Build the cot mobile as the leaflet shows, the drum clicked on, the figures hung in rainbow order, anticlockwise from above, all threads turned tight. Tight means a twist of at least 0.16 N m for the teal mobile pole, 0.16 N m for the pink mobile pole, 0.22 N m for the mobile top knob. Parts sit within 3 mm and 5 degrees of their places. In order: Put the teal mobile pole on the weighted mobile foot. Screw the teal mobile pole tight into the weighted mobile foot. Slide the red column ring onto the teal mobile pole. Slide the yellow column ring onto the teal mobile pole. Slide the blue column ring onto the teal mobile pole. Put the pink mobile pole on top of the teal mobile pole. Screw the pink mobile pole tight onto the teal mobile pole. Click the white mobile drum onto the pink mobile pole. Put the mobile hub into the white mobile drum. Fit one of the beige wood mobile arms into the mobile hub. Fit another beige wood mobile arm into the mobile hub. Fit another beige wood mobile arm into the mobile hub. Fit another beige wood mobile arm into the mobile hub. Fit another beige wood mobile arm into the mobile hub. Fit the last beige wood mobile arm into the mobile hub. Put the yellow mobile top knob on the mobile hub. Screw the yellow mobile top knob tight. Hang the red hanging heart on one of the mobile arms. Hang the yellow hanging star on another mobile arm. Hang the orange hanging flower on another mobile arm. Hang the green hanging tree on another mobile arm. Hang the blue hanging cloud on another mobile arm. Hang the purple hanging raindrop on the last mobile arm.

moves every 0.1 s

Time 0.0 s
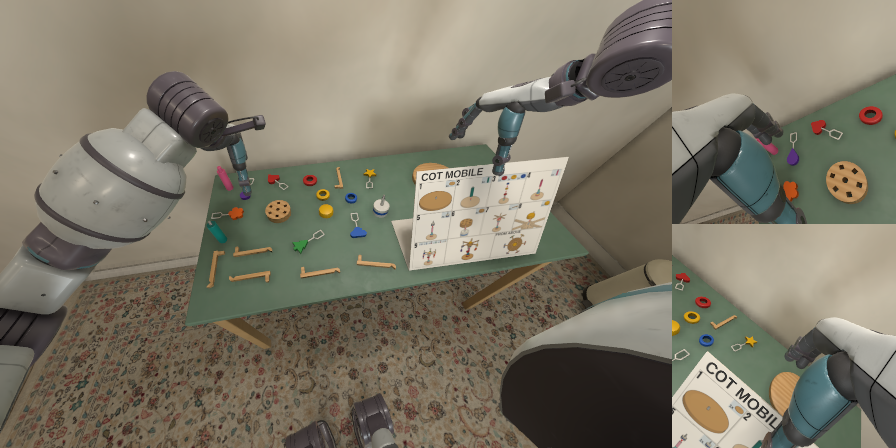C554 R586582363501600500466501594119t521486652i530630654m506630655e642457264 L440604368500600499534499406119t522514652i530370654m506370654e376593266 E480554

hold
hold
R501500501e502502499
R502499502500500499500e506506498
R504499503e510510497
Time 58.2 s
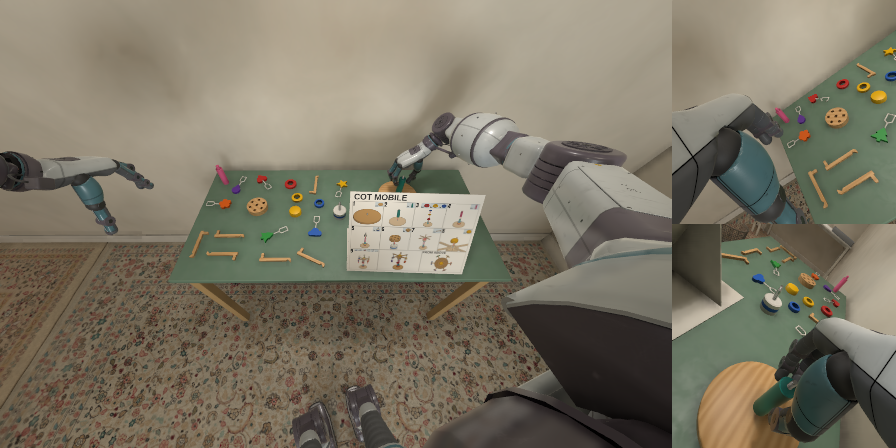C554 R576671431500600500400500490034t522532653i534586654m509586654e618577337 L375606342500600500495500400119t522514652i530370654m506370654e341574208 E480554

Rt500504500m500495500
Ri500496500m500495500
Rt500504500i500501500m500495500
Rt500503500i500501500
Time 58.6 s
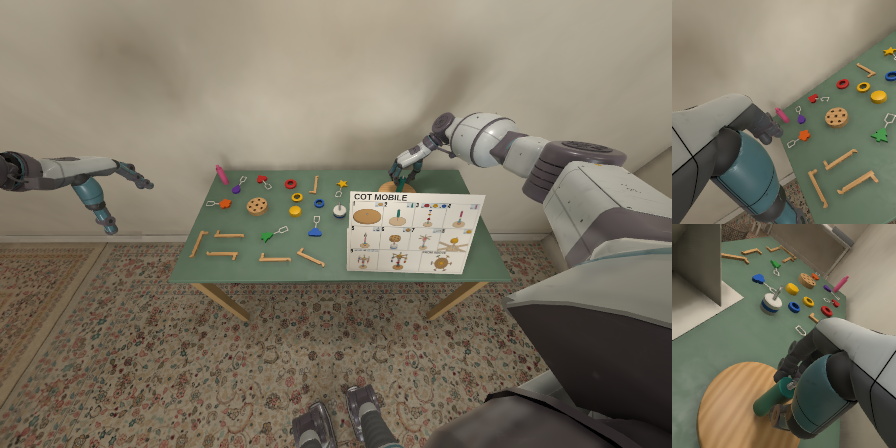C554 R576671432500600500400500490025t522535653i534583655m509579655e618577337 L375606342500600500495500400119t522514652i530370654m506370654e341574208 E480554

Rt499500500i500499500m500499500
Rt500502499i500496499m500499499
Rt500506498i499494499m500497498
Rt501510498i499494499m500495498
hold
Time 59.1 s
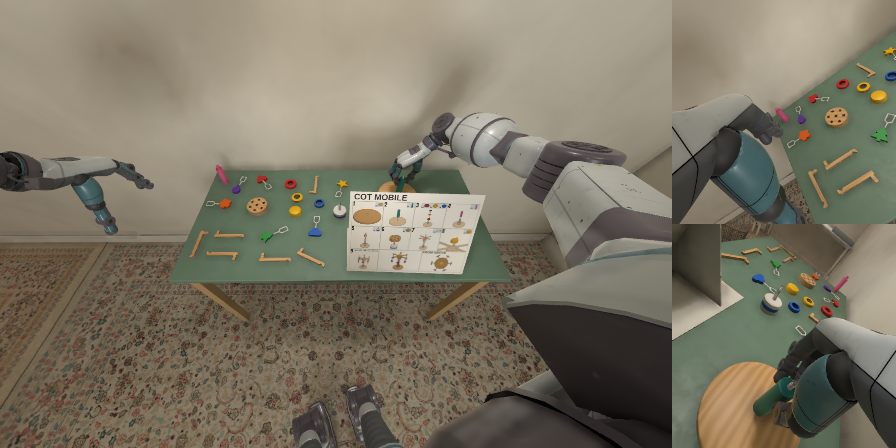C554 R576671431500600500400500490019t522539652i534581654m509576653e618577337 L375606342500600500495500400119t522514652i530370654m506370654e341574208 E480554

Ri499494499
Rt500504499i499495499m500498500
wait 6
R502500500500521500500
R502500499500541500500
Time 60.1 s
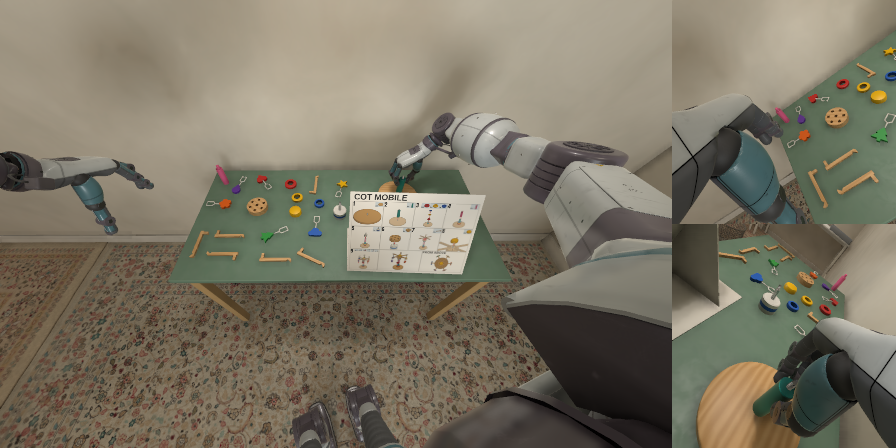C554 R576671431501600500400501499019t521539653i534581655m509575654e621577334 L375607342500600500495500400119t522514652i530370654m506370654e341574208 E480554

R502499497500546501500e548481469
R501499497501539502500t502506499i499494499m500498499
R501500498501534501500t503507498i499493498e526478484
R500500498501531500500m500497498
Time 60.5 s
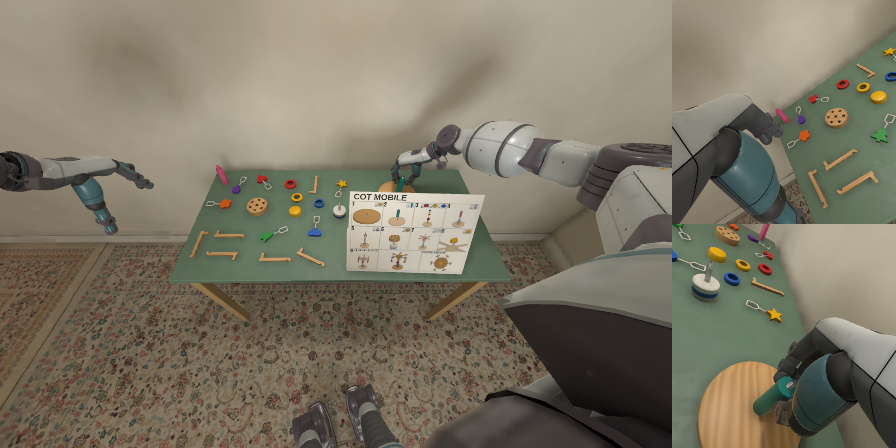C554 R576671431501600500416501554018t521540652i534582655m509575654e636570325 L375606342500600500495500400119t522514652i530370654m506370654e341574209 E480554

R500499498500526500500t502508498i499491498m500495499
R499499498500522501500i499492498
R499500499501521501500m499496499
R499500498501521501500t503509498
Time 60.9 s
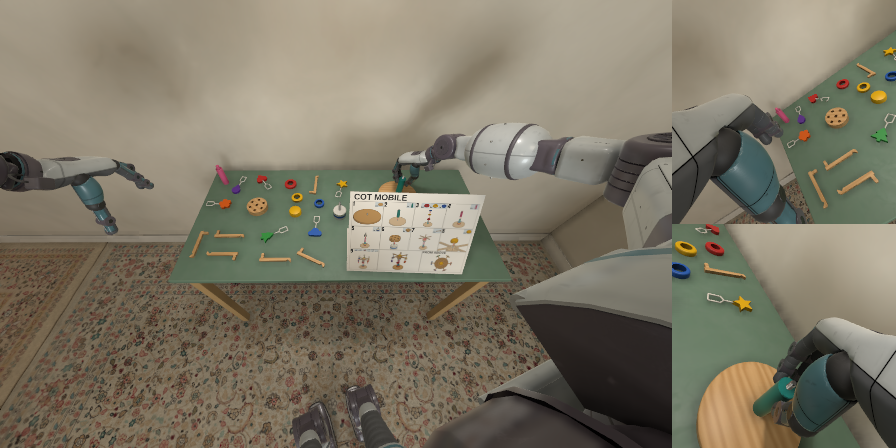C554 R576671430500600500438500579017t520540652i534581655m509574654e640563323 L375606342500600500495500400119t522514652i530370654m506370654e341574208 E480554

R499500498500521500500t502506499i499495499m500498499e506498494
R499500498500522500500t501502500i500498500m501500500e505508493
R498500498500523500500t500499500i500500499m501501500e504514492
R498500498500524500500i500501500e502517492
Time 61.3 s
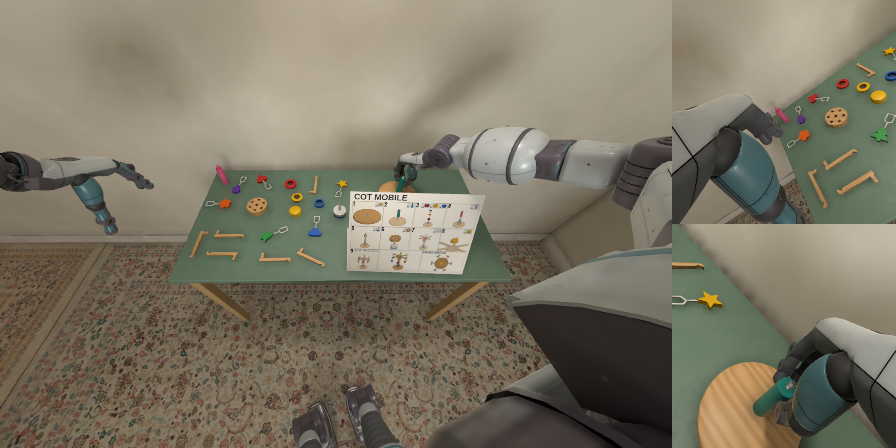C554 R576671430500600500465500594019t520539653i534582655m509575654e642565320 L375606342500600500495500400119t522514652i530370654m506370654e341574208 E480554

R498501499500524500500t500499500m500501500e500521493
R499500499501515500500t501499500i500501500m500501500
R499501499501497499500t501497500i500503500m500503500
R500499501500482499500t501494500i500505500m500508500
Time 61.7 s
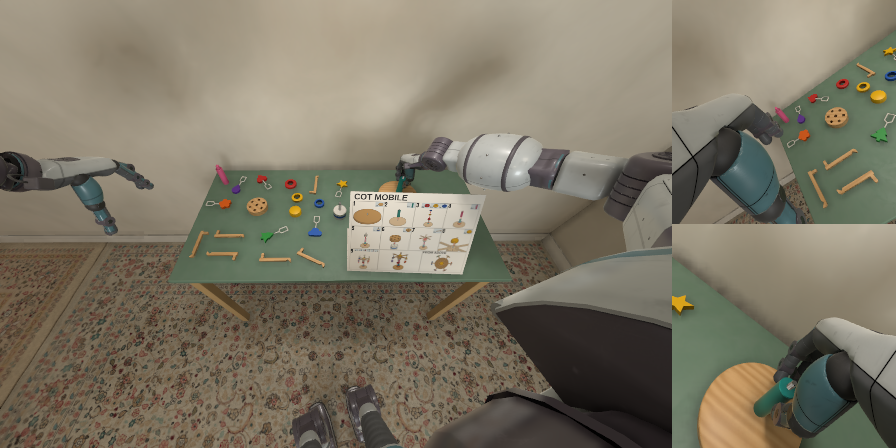C554 R576670429500600500482500598023t520537653i534583655m509578654e643569318 L375606342500600500495500400119t522514652i530370654m506370654e341574208 E480554

R500501501500475500500t501494500i500503500m500510499
R501500502500475500500m500507500
R501500501500476500500i500498500m500502501
R500499501500476500500m500499501
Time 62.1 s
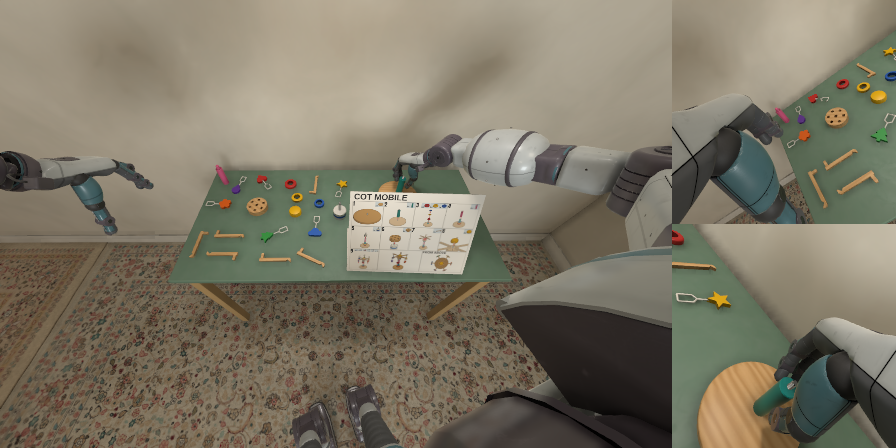C554 R576671430501600500454500589035t521531653i534586655m509587654e642568320 L375606342500600500495500400119t522514652i530370654m506370654e341574208 E480554

R500500501500477501500
R500501501500477501500t500500501e493514502
R501500502500474500500e489524502
R500500501500470500500e483533503
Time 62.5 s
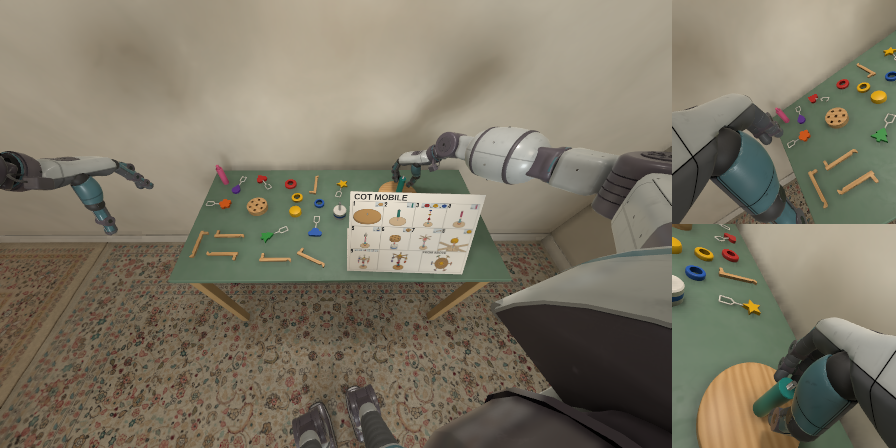C554 R576670431500600501425500566034t521531653i534585655m509586655e639573321 L375606342500600500495500400119t522514652i530370654m506370654e341574208 E480554

R499501501500467500500i500499500m500499500e477536506
R500501501500463500500t500504500i500495500m500495500
R500502502500457499500t500506500i500494500m500494500
R499500503500451499500i499499500m500494500
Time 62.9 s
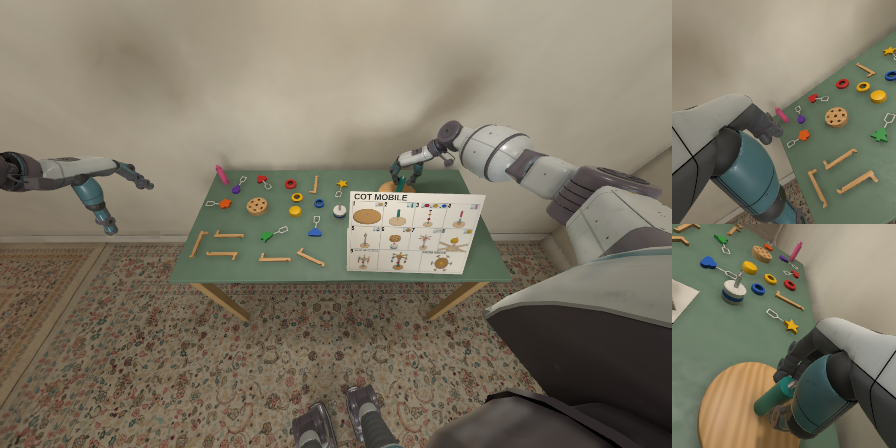C554 R576670431499600501402499520027t521534654i534583655m509581655e628584326 L375606342500600500495500400119t522514652i530370654m506370654e341574208 E480554

R498501502499448498500t500501499i499497499m500499499
R498500501499458498500t500503499i499495499m500499499
R499499501499478498500t501507498i499493498m499498498
Rt501510497i499493498m499496498
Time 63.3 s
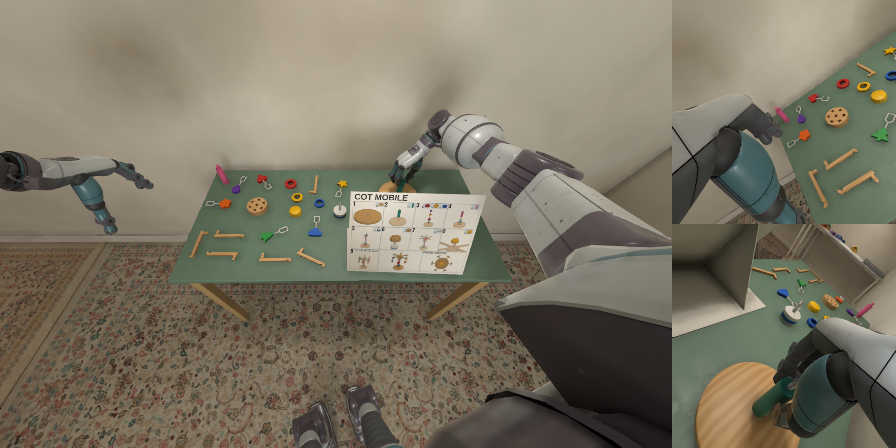C555 R576671431498600501406499466022t522537653i534581655m509579654e607585339 L375607341500600500495500400119t522514652i530370654m506370654e342574208 E480554

Rt501507498i499495498m500498499
Rt501504499i500494499m500499500
R501499500500503499500t501506499i499492498m500498500
R501499500500521499500t501507498
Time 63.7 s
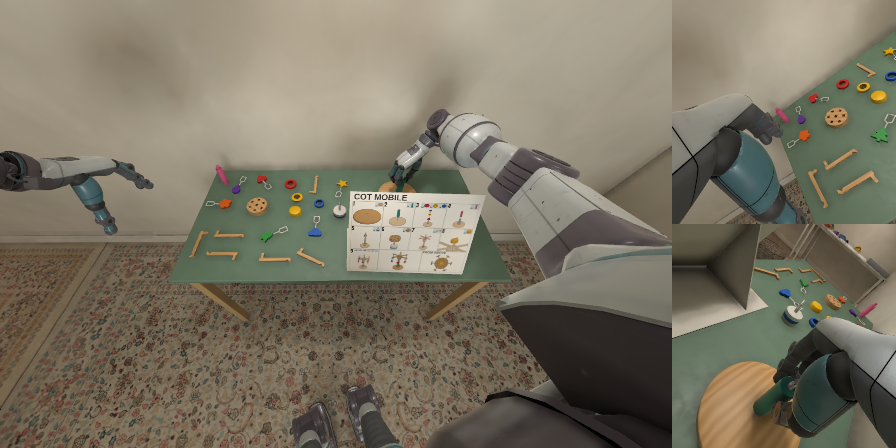C554 R575671432499600500406500466020t521539652i534581655m509577653e606585340 L375606342500600500495500400119t522514652i530370654m506370654e341574208 E480554

R503499499499541499500t501508498e557501464
R504498498500551500500m500498500
R503498498501551501500t502507499e560487459
R502498498501545502500t501503500i500497500m500499500e548479469
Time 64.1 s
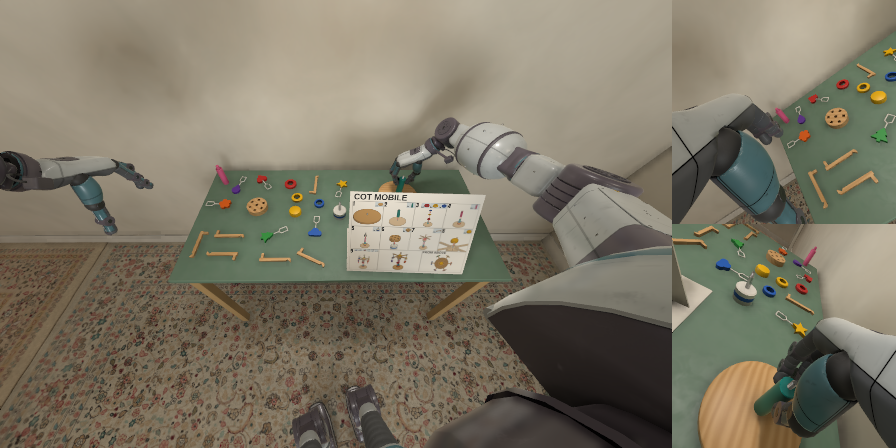C554 R575671431502600499404502527018t520540652i534581655m509576653e628584326 L375606342500600500495500400119t522514652i530370654m506370654e341574208 E480554

R501498498501537501500t500499500i500499500m500500499
R501499498501533501500i500500499m500501500
R500499499501524501500t500499499i499500499m500501499
R501499500501502501500t501499500i500501500m500501500
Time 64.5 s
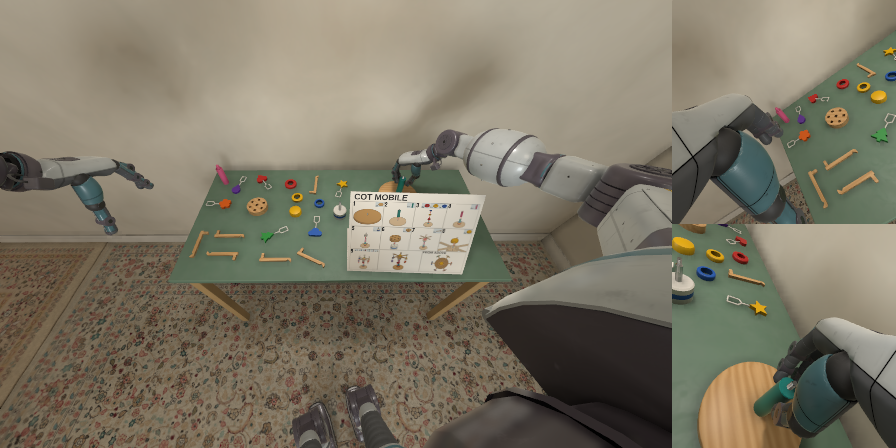C554 R576671430501600499425501567021t520538652i534582654m509577653e639577319 L375606342500600500495500400119t522514652i530370654m506370654e341574208 E480554

R500499501501482500500t501497500i500502500m500502500e489517503
R499501501501471500500t501497501i500501500m500503501e479529506
R499502501500465500500t501501501i500499500m500500502e468535512
R500501502500457500500t501502500i499497500m500501501
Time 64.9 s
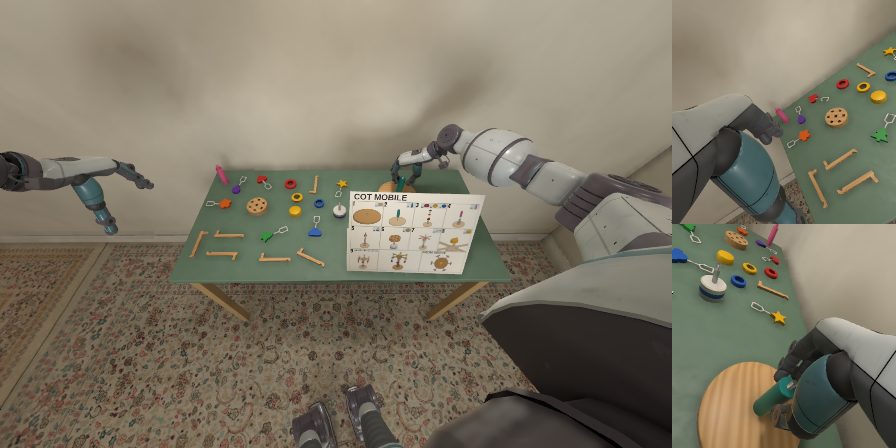C554 R576670431500600501407500538026t521536653i534584655m509579654e632586321 L375606342500600500495500400119t522514652i530370654m506370654e341574208 E480554

R499501501500451499500t501506499i499495499m500498499
R498500502500447499500t501510497i499493498m500495498
R497499502499455499500i499493498
R498499501499475498500
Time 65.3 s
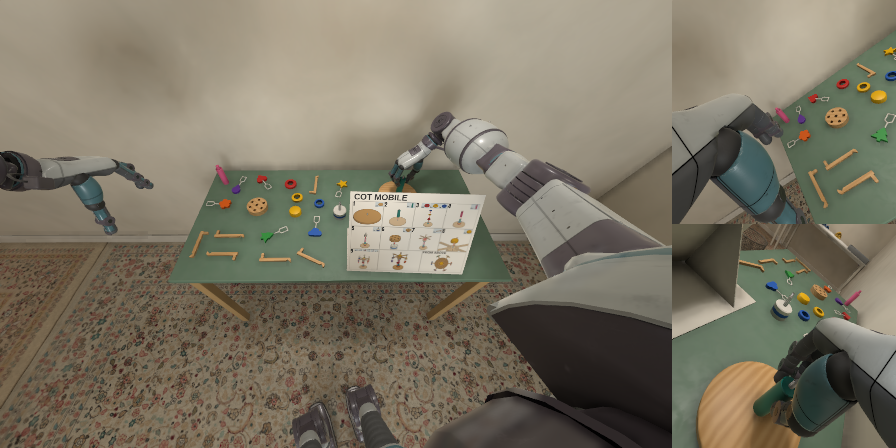C554 R576671431498600501404499472019t522540652i533582654m509577653e609589337 L375606342500600500495500400119t522514652i530370654m506370654e341574208 E480554

R500499500499492498500t500508498
Rt500509498m500499500
R501499500t500505499i500496499m500501500
Rt501506499m500499500
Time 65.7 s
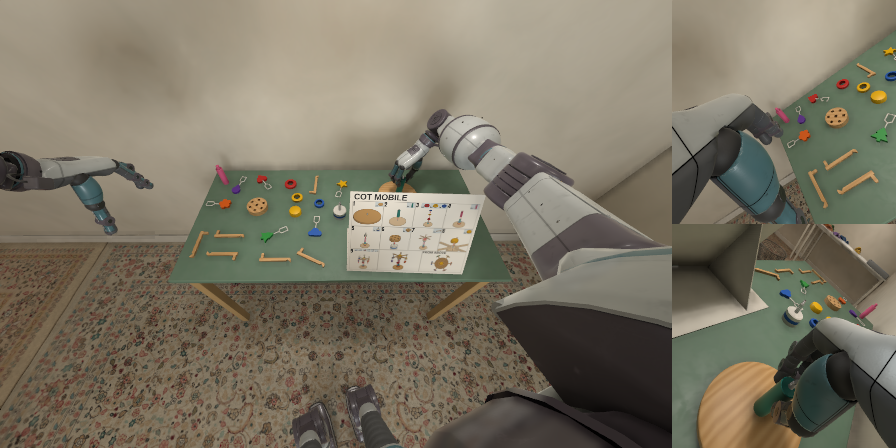C554 R575671432499600501406499465019t521540652i533582654m509577654e605588339 L375606342500600500495500400119t522514652i530370654m506370654e341574208 E480554

Rt501507498i500495499m500498499e501494502
Rt501505499i499496500m500499500e503490503
Rt501506499e504488504
Ri499495499m500499500e504489503
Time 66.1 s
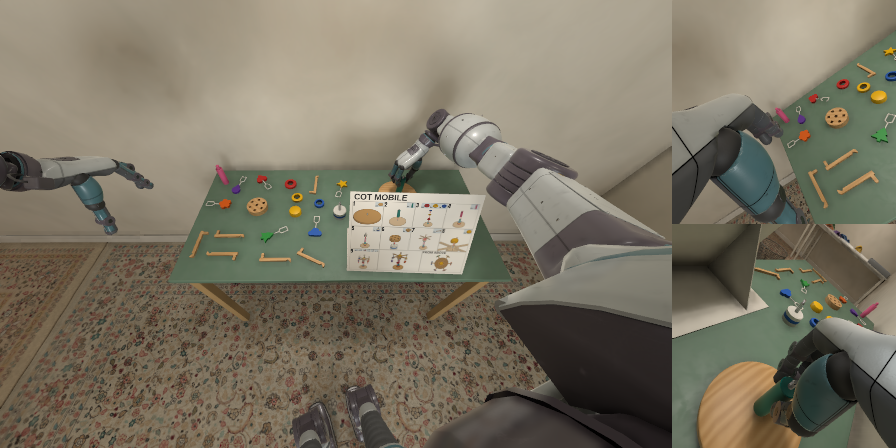C554 R575671432500600500406500465019t521539653i533582655m509577654e606585340 L375606342500600500495500400119t522514652i530370654m506370654e341574208 E480554

Rm500498500e503489503
R500499500e502489504
Rt501508498i500494499m500497499e502491503
Rt501507498m500498499
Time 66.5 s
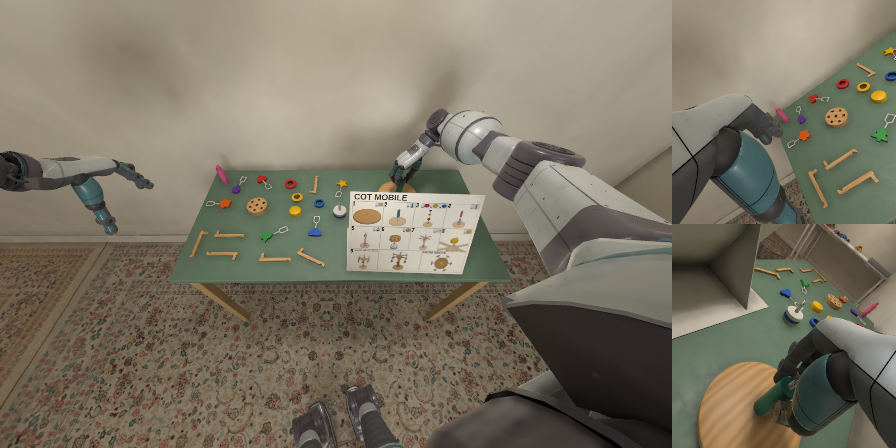C554 R575671432500600500406500465019t521539653i534581655m509576654e607581342 L375606342500600500495500400119t522514652i530370654m506370654e341574208 E480554

hold
Rt501506498i499495498m500499499
Rt501506499
Rt501505499
Rt501506499i499495499
R501499500500512499500
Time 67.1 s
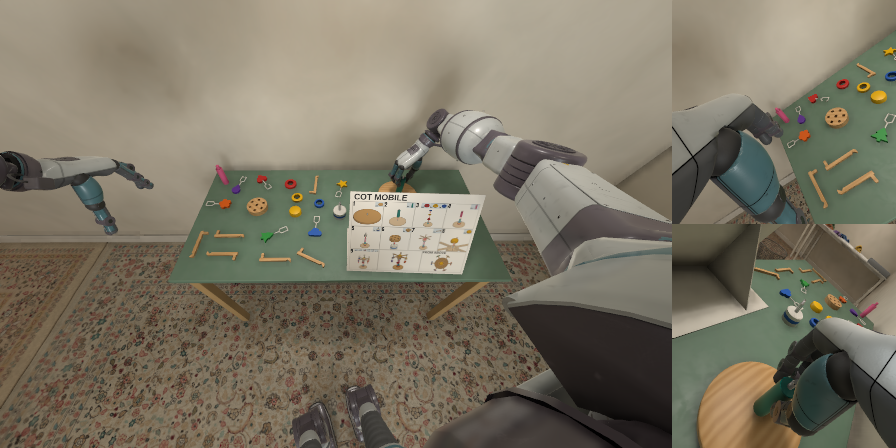C554 R575671432500600500406500465019t521539653i534582655m509576654e607581342 L375606342500600500495500400119t522514652i530370654m506370654e341574208 E480554

R501499499500530499500
R503499498500544500500t501508498i499494499m500498500e561494464
R503499498501550501500t502509498
R502499498501549502500t502510497i499493498m500497499
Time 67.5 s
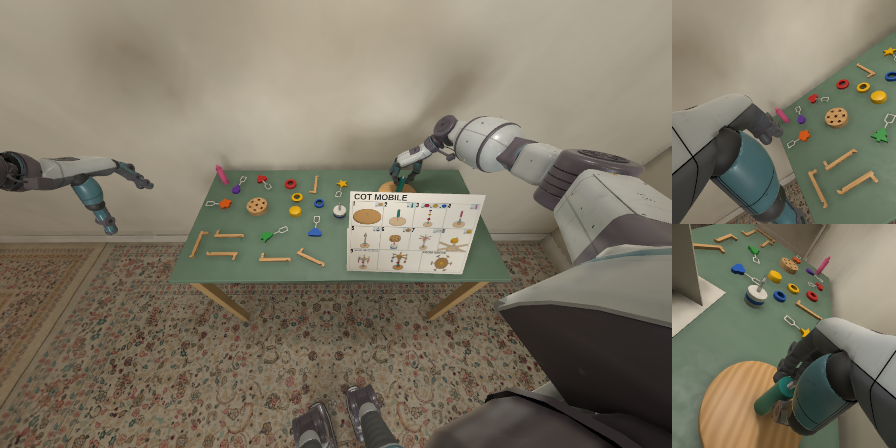C554 R576671431502600499401502517018t521540653i534582655m509576654e626578330 L375606342500600500495500400119t522514652i530370654m506370654e341574208 E480554

R500499498501545502500i499492498e541479472
R500499498501539501500t502507498i499493498
R500499499501533501500m500498499
R500499499501528501500e514481493
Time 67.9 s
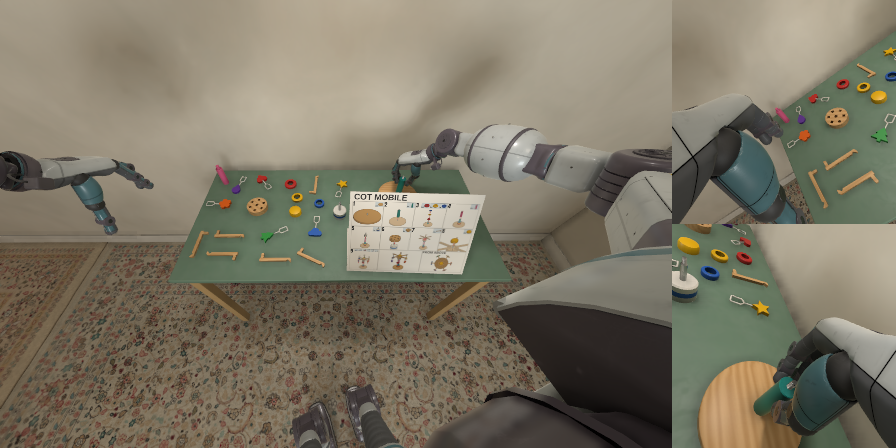C554 R576671430501600499425501567018t521540653i534581655m509576654e639571322 L375606342500600500495500400119t522514652i530370654m506370654e341574208 E480554

R500499499501525500500t502508498
R499499499501523500500t503510497i499493498
R499499499500523500500m500498499e506501492
R498499499500524501500t502506499i499496499m500499500e505513490
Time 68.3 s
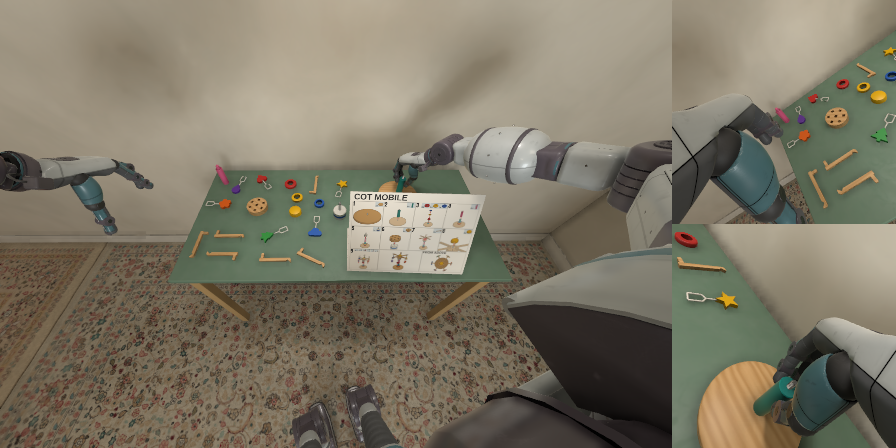C554 R576671430501600500448501585018t521540653i534581655m509576653e642566320 L375606342500600500495500400119t522514652i530370654m506370654e341574208 E480554

R499499499500527500500t500501500i500499500e503519489
R499499499501523500500t500499500i500501500m500501500
R499499500501504500500
R499500500500484500500t501499500i500501500m500501500
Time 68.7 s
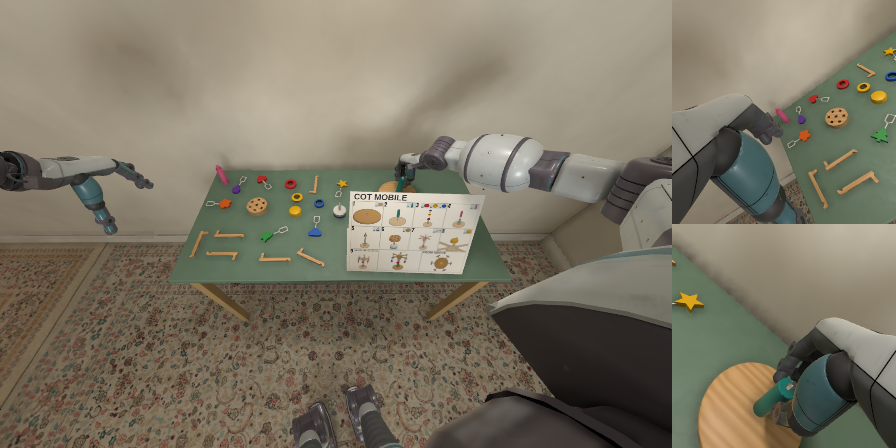C554 R576671430500600500475500597021t521538653i534582655m509577654e643572318 L375606342500600500495500400119t522514652i530370654m506370654e341574208 E480554

R501500501500475500500i500502500m500501500
R501501501500475500500t500496500i500504500m500505500
R501501501500476500500t500493500m500508500
R500500501500476500500t500494500i499502500m500507500
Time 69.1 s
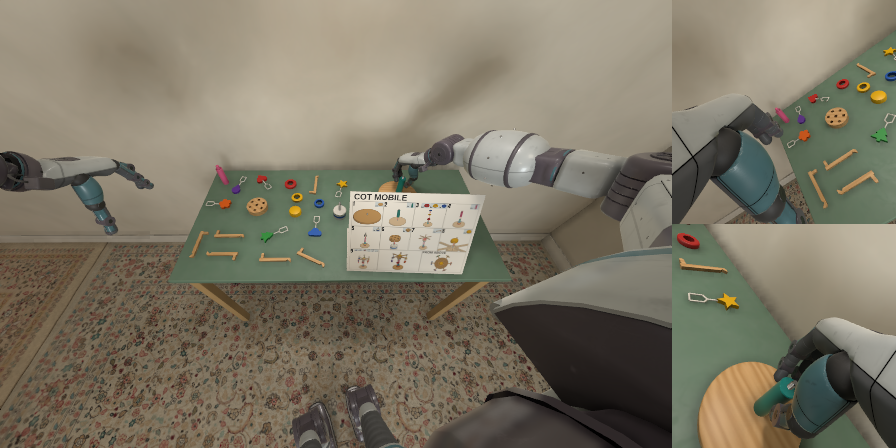C554 R576671430501600500444500583029t521534653i534586655m509582654e642571319 L375606342500600500495500400119t522514652i530370654m506370654e341574208 E480554

R500499502500475500500i499500500
R500499502500472500500e487520505
R499500501500468500500i500499500m500500501e481530506
R500501501500464500500t500504501i500496500m500498501e473534511
